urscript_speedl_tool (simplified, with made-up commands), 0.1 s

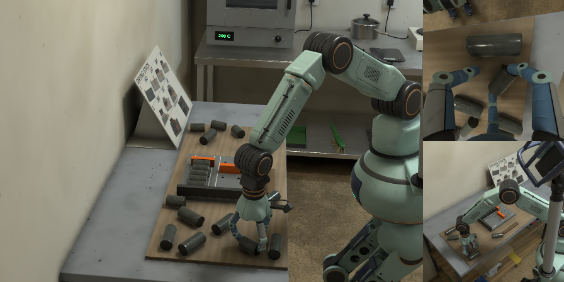R 134 949 1321, 7 100 7, -67 10 -73, 58, tips 0 -35 145, 33 17 146, -34 17 146. Base. Camera 993, 1 44 90, 100 -2 0

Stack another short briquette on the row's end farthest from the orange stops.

speedl(in_tool([-0.019, -0.024, -0.108, 0.00, 0.00, 0.00]), a=5)
rq_move(179)
set_thumb([0.000, 0.000, 0.000])
set_index([0.000, 0.000, 0.000])
set_middle([0.000, 0.000, 0.000])
set_base([0.000, 0.000, 0.00])
